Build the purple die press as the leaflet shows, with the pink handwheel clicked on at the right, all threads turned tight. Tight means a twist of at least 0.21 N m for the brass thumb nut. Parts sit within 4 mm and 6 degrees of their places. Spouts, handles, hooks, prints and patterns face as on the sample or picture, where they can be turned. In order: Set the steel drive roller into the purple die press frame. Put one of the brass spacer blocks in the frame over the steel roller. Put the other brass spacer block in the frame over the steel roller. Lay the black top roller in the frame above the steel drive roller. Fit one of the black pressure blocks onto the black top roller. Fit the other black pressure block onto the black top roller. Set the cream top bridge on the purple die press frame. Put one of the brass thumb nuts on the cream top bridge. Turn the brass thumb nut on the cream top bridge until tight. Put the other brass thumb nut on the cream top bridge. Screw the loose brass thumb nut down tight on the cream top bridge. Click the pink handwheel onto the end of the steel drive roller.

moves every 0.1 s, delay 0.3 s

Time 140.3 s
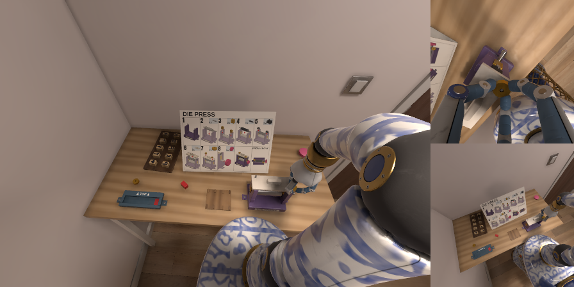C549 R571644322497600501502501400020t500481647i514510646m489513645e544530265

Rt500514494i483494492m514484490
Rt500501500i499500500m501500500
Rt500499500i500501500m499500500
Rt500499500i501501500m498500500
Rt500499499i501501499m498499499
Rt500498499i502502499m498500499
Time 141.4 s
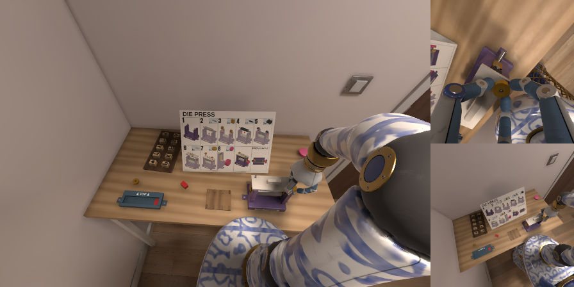C549 R572644322497600501499501400030t500475647i519512646m484515645e544530265

hold
hold
R500489500t500499500m499500500
R497479501500499500500
R484475502500498500500
R469478505500496500500
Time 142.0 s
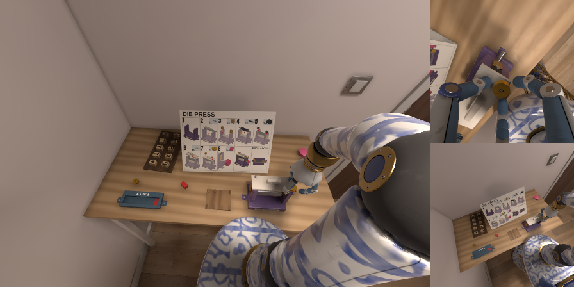C549 R572643322497600501499501400040t500472646i524514647m476514646e544530265

R454486507500492500500
R444494509500487500500
R439501509500481500500
R438505509500477500500
R438507509500474500500
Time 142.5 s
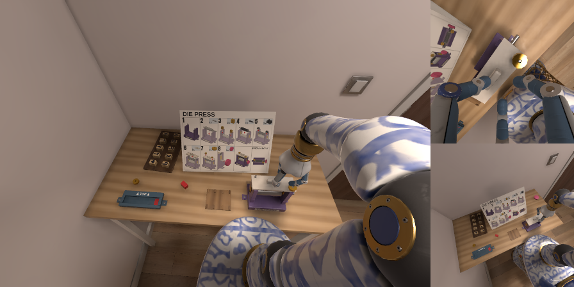C549 R556633325498600502509502400041t500471646i524514647m475514646e539530256

R439508510500472501500
R439509510501471501500
R439511510501472501500
R438511510500472501500
R439512510500471501500
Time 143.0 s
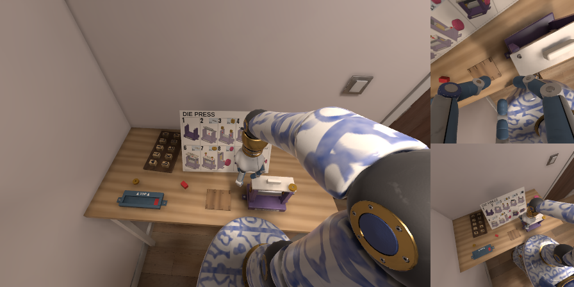C549 R524636330499600501552501414041t500471646i524514647m475514646e538530260

R440513510501471501500
R438513509501471501500
R438513510500472501500
R438514510500472501500
R439515510501471501500
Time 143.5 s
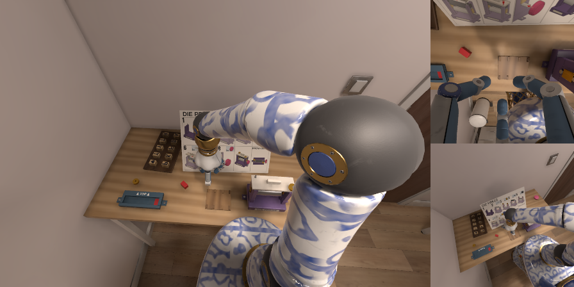C549 R491642335500600501588501452041t500471646i524514647m475514646e533532279

R440515510501471501500
R439516510500471501500
R439517510500472500500
R439517510501472500500e463538529
R440517510501471501500e463542525
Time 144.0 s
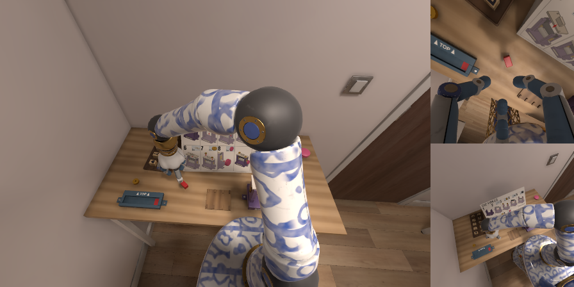C549 R459649340500600500600500502041t500471646i524514647m475514646e520543300

R441519510500471501500e460546519
R440520510500472501500e456552513
R443521509501475501500e456554506
R450521509501480501500
R464520506501487501500
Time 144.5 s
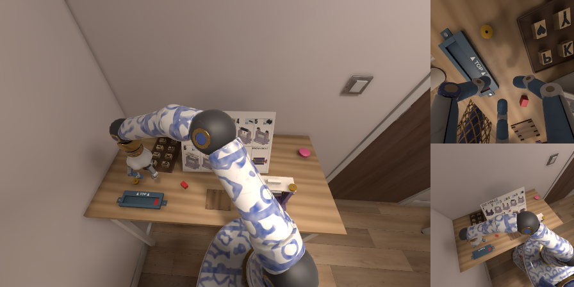C549 R426658344501600499586500552041t500471646i524514647m475514646e499564313

R478517504501493501500
R490510503
hold
hold
R500500500
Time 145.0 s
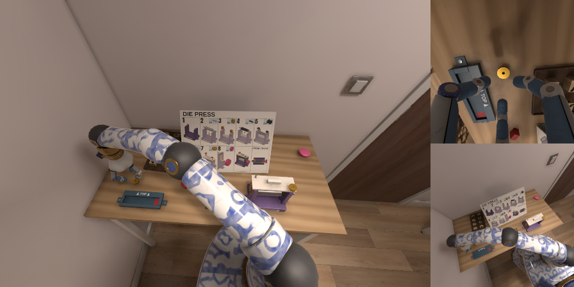C549 R407667347500600500569500572041t500471646i524514647m475514646e480590313

R500501500
R500509501
R501517502
R500525502
R500528501
R500523500
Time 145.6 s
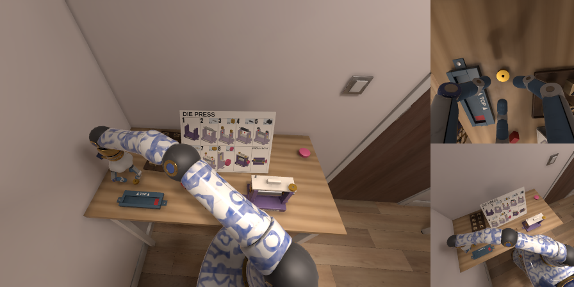C549 R406668347500600500569500572041t500471646i524514647m475514646e479592313

R500515500
R500508500
hold
hold
hold
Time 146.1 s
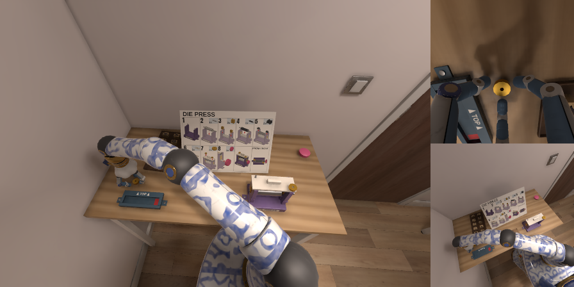C549 R406681348500600500569500572041t500471646i524514647m475514646e477598314

R501499501
R501498501t500503500i498499500m502499500
Rt500505500i496498500m504497500
Ri496498500
Rt500505500i496498500m504497500
Rt500505500i496497500m504498500
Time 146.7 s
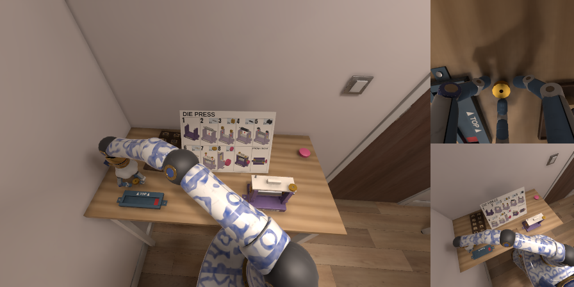C549 R407681348500600500569500572040t500472646i524514647m476514646e478598314

Rt500505500i496497500m504498500
Rt500505500i496497500m504498500
Rt500499500i498499500m500500499
Rt500504498i495497497m505497497
Rt500508496i490494495m511493495
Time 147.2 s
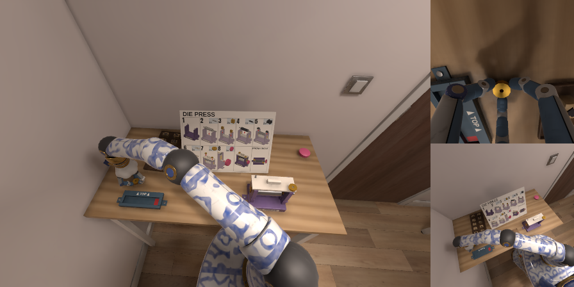C549 R407681348500600500569500572026t500479647i518510647m481511647e478598314

Rt500512495i486493493m514492494
Ri487493493m513492494
hold
hold
hold
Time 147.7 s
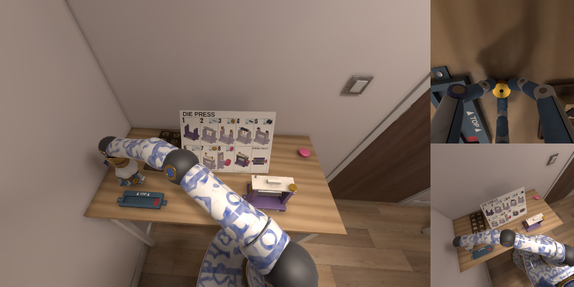C549 R407681348500600500569500572022t500480646i516509646m483510646e478598314

R501500500e498498498
Re496496495
Re495496494
hold
Ri489492494
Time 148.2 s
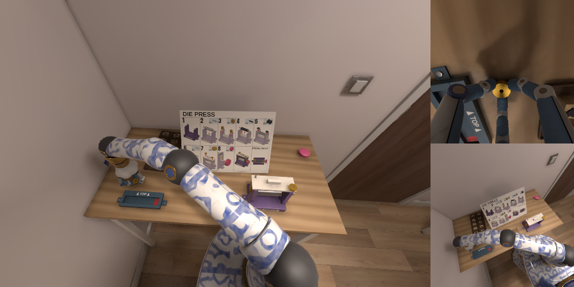C549 R407681348500600500569500572022t500481646i516509646m483510646e477598313

hold
hold
hold
Re495498495
Rm512491494e492496490
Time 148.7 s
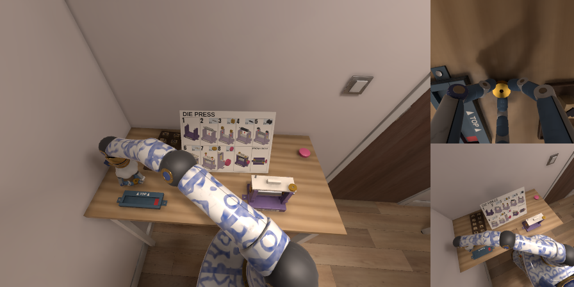C549 R407681348500600500569500572022t500481646i516509646m483510646e476597312

R500500499500500500500e492497490
R500500500e495499493
Re497500496
hold
hold
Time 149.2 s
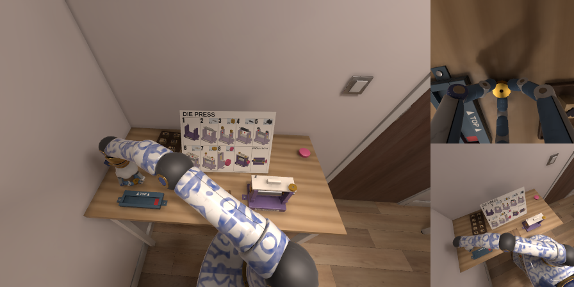C549 R407681348500600500569500572022t500481646i516509646m483510646e474595309

R501489500
R503476499500499500500
R511461496500494500500
R522454493500486500500
R535454489500476500500
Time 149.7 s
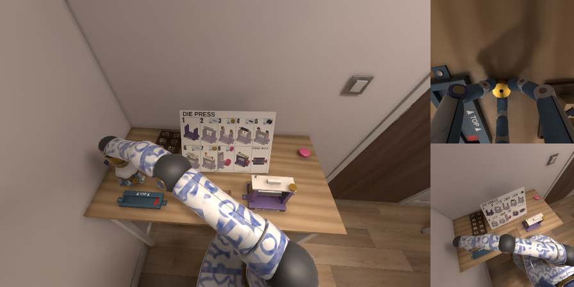C549 R407680348500600500569500572022t500480646i516509646m483510646e474594307

R544460486499467500500
R548467486499461499500
R549473487500458499500
R550478488500456499500
R551481488499456499500t500511495i489492494m511490493
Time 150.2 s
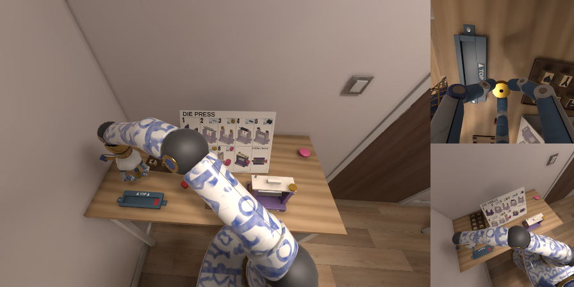C549 R420658344499600500542500591022t500480646i516509646m483510646e487567305

R553483489499456499500
R553485489499457499500
R553486490500456499500
R554487491500456499500
R554489492499456499500
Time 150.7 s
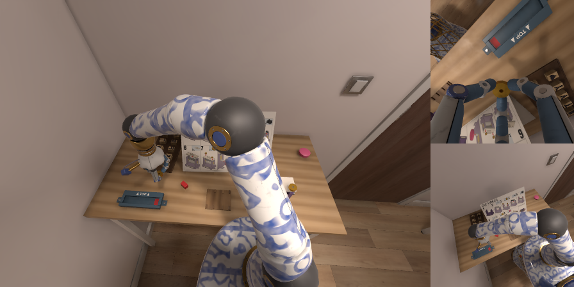C549 R447647338499600500465499594022t500480646i516509646m483509646e510547301

R555490493499456499500
R555491494499456499500
R555492494499456499500
R554493495499456499500
R555493497500456499500
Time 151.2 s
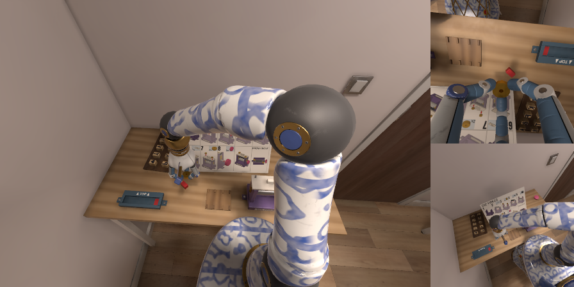C549 R475640334499600500408499540022t500480646i516509646m483509646e530536288

R556494498500457499500
R555495499500457499500
R554496501499457499500i490492495m511492494
R555497502499457499500
R553500504500461499500
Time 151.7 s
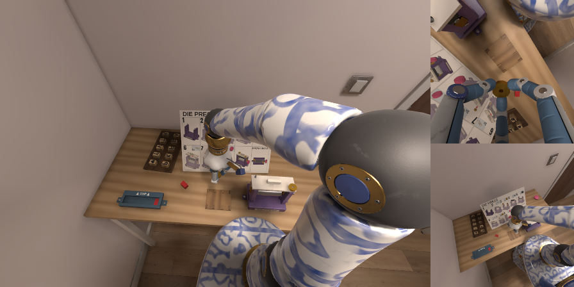C549 R505636332499600500408499462022t500480646i516509646m483509646e537531270

R550503505500466499500
R537506505500477499500
R524508505500488499500
R512506503
hold
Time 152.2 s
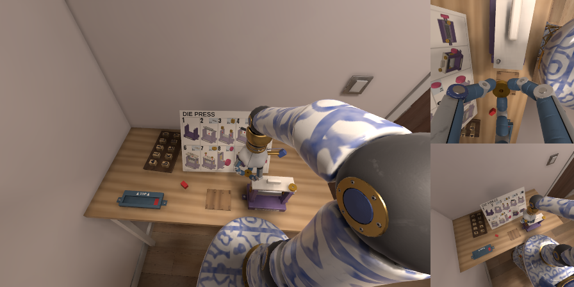C549 R530636333499600500452499413022t500480646i516508646m483509646e538530265

hold
hold
R501505500500499500500
R501510501501499500500
R501510501
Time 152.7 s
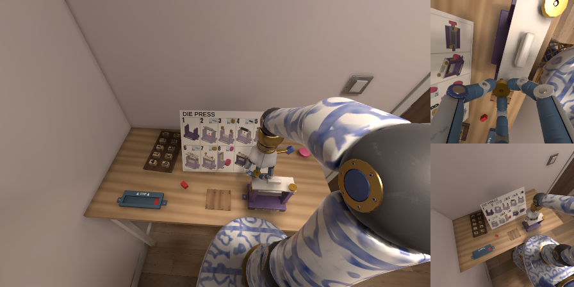C549 R539638334500600499466500406022t500480646i516508646m483509646e539530267

R500507500
R500504500
hold
hold
R500501500500523500500
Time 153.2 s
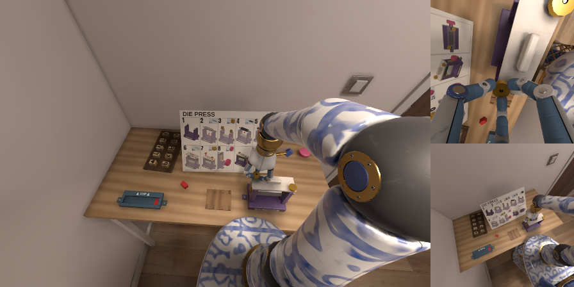C549 R540642335500600500467500406022t500480646i516508646m483509646e540530269

R500501500500547501500
R500501500500557501500
R500501501500557500500
R500501501500557500500
R500501501500557500500i489492494m510490494
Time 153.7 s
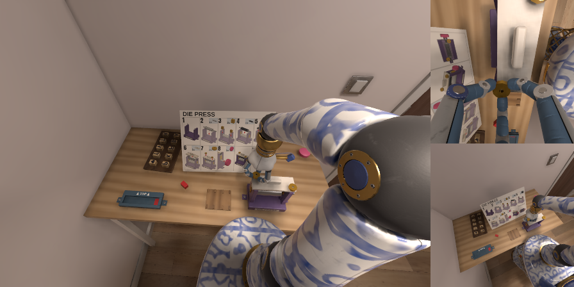C549 R540643335500600500439500421022t500480646i517508646m483510646e540530269

R500501501500557499500
R500501501500557497500
R501501501500558496500
R501501501501558496500i489493494m509489495
R501500500502557495500
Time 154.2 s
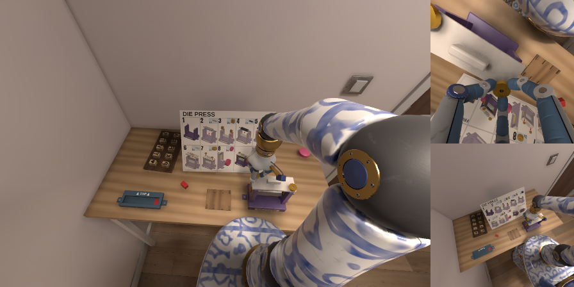C549 R539643335501600500401501513022t500481646i517508646m484510646e540531270

R501500500502556495500
R501501500503557494500t500512494m509489494
R501501500504558494500
R501501499505556495500
R502500499506557496500
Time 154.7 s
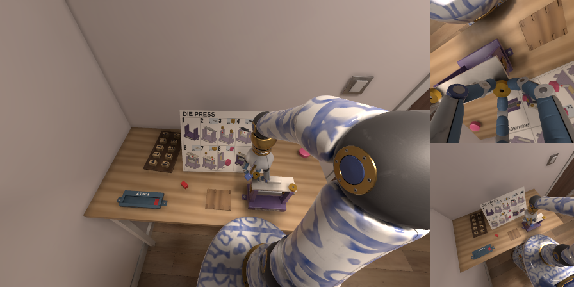C549 R539643335508600498462505592022t500481646i517508646m484510646e541531272

R501500499507557496500
R501501499507557496500
R501501499507556497500
R501500499507556497500
R501500499508557497500
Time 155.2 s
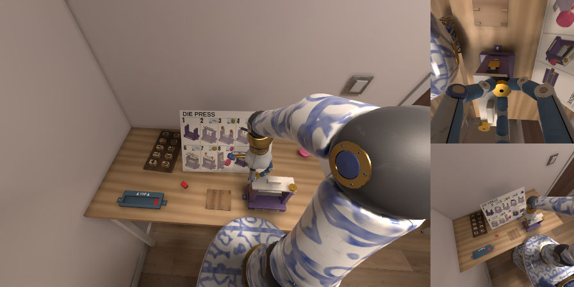C549 R539643335513599496561495579022t500481646i517508646m483510646e540531273

R501501499508557497500
R501501499507557497500t500511496i488494495m509488494
R501501500507557497500
R501501500507557497500
R500501499507553497500
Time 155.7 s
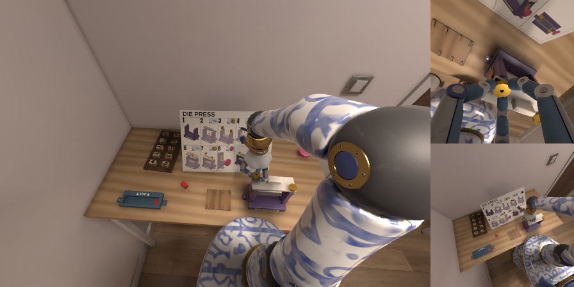C549 R539643335513599496598487487022t500481645i517509646m483510646e540531273

R500501499504533498500
R500501500502512499500
Ri489492494
hold
Rt500508496i491494495m508492495
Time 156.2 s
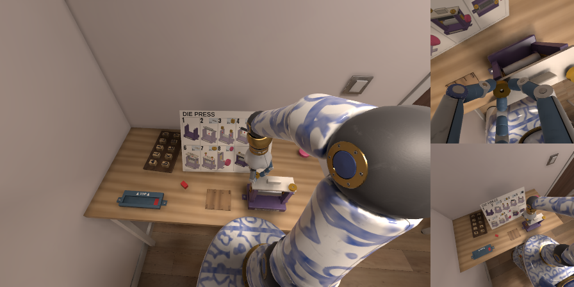C549 R539643335513599496550490414022t500481646i516510647m483509646e540531273

Rt500503499i497498499m503497499
Rt500499500i500501500m499500500
Rt500499500i501501500m499500500
Rt500498500i501501500m498500500
Rt500498500i502501500m498501500
Rt500497500i502501500m497501500
Rt500498500i502501500m498501500
Ri503501499m499501500
hold
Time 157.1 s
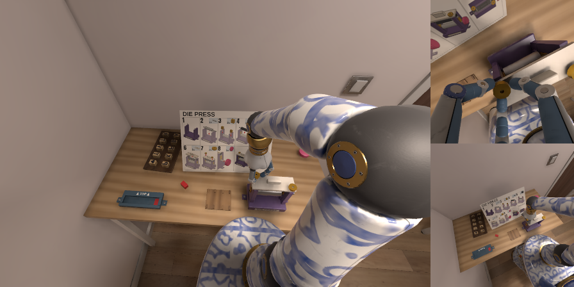C549 R539643335513599496549490413029t500477646i519511647m480511646e540531273

R501500500499497500500t500499501i501501500
R501500500497478501500
R500499500494457502500
R500498499493448503500
R500497500493446503500
R500497500493445502500
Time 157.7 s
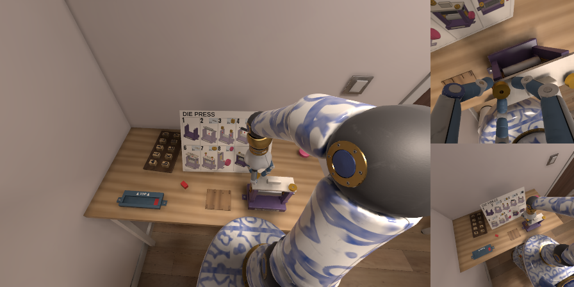C549 R540643335513599496560489421033t500475647i522513647m479512646e540531274

R500499500493445502500
R500500500492445503500
R500500500492445503500
R500500500493446502500
R500500500493446502500
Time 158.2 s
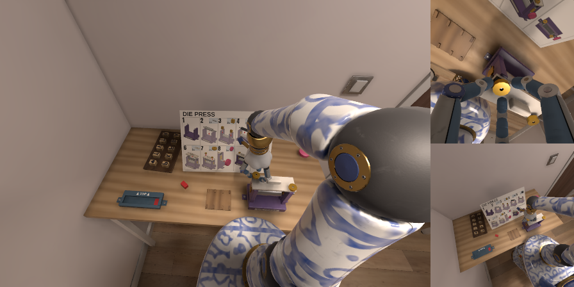C549 R540642335513599496597488519033t500475647i522513647m479512646e540531273

R500500500493446503500
R500500500493445503500
R500500500493445502500
R500500500492446502500
R500500500492446502500
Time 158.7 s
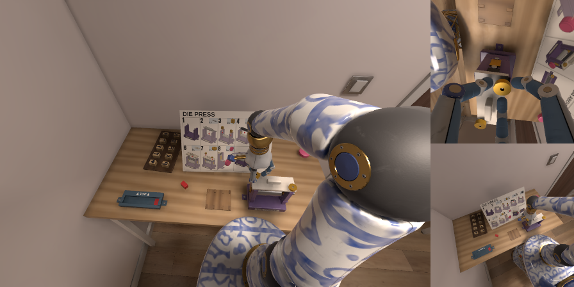C549 R539642335513599496536499593033t500475647i522513647m479512646e540531273

R500500500493446503500
R500500500493445503500
R500500500493445502500
R500500500493445502500
R500500500492445503500
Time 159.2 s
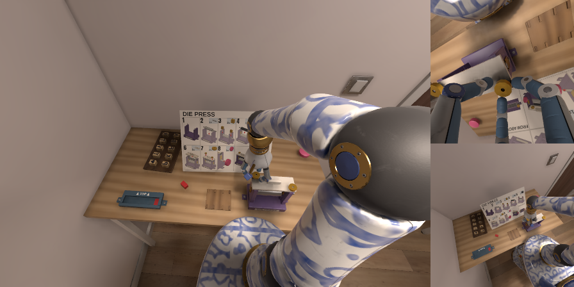C549 R539642335513599496440511579033t500475647i522513647m479512646e540531273

R501500500492445503500
R500500500493446502500e504500501
R500499500493446502500
R501500500493445503500t500503500i497498500m502499500
R500502500493445503500t500506500i495497500m504498500
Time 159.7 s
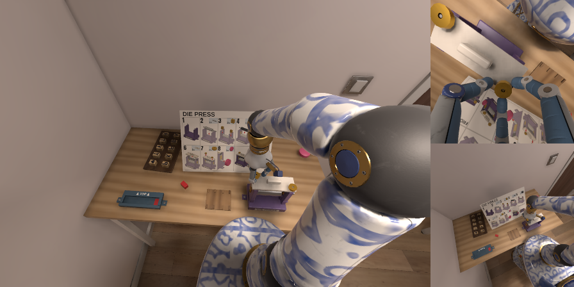C549 R539642335513599495401512489033t500475647i522513647m479512646e540531273

R500503500493446502500i495497500m504498500
R500502500493445502500t500506500i495497500m504498500
R500501499493449503500t500500499i495497500m500501500
R500501499496468502500t500504498i495496497m506499498
R500501499499492500500t500509496i490493494m512496495
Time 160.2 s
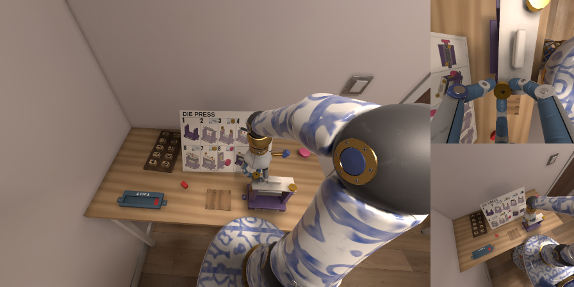C549 R540643335513599495458501409025t500480647i517511647m480510647e542531274

R500500500503521499500t500512495i487492492m516492492
R500500500506543498500t500510496i489493494m513494494
R501500500507553498500t500509496i490494495m510493495
R501500500507554498500t500510496i489494494m511492494
R501500500507554497500t500511495i487493493m513491493
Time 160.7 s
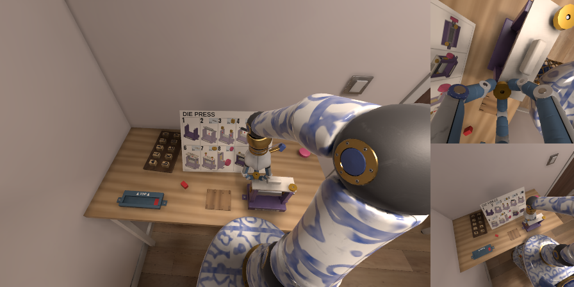C549 R539643335513599496473499404023t500481646i516509647m482510646e542531274

R500500500507555497500
R501500500507555497500
R501500500507554497500
R501499500507555497500
R501499500508555498500
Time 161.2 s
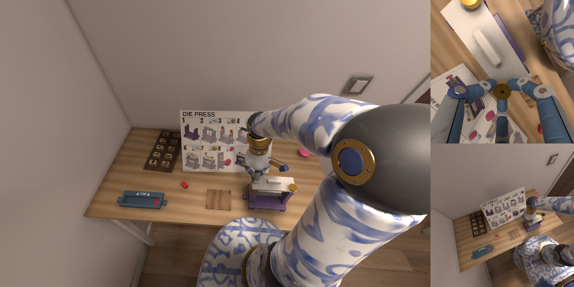C549 R539644335513599495405511472023t500481647i516509646m482510646e541531274

R501500500508555497500
R501499500507555497500i487494494m512490494
R501499501507554497500
R502499500507555497500
R502500500508555497500
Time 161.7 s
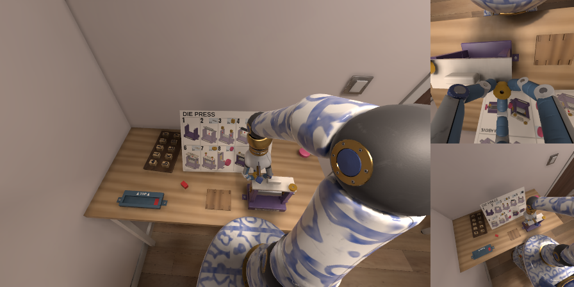C549 R539644335513599496427512567023t500481647i516509645m482511646e541531274

R502500500507554497500
R501499500507554497500
R501500500507555497500
R501500500507555497500
R501500500507555497500
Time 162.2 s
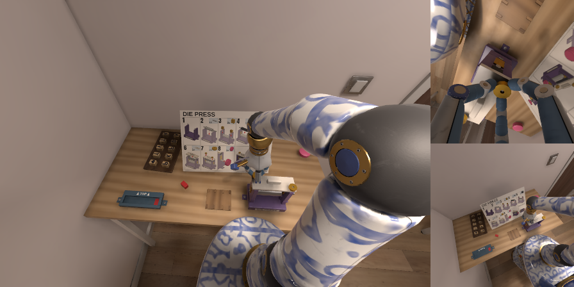C549 R539643335512599496519502598022t500481646i517509645m482509647e541531274

R502500500507555497500
R502500500508555497500
R501500500507555497500
R501500500507554497500
R502500500507555497500
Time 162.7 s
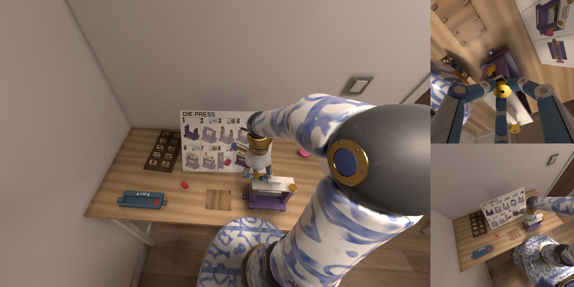C549 R539643335512599496593490535022t500481646i517509646m482508647e540531274

R502500500507555497500
R502500500507555497500
R501500499506551497500
R501500499504532498500i486494493m513494493
R501500500502512498500
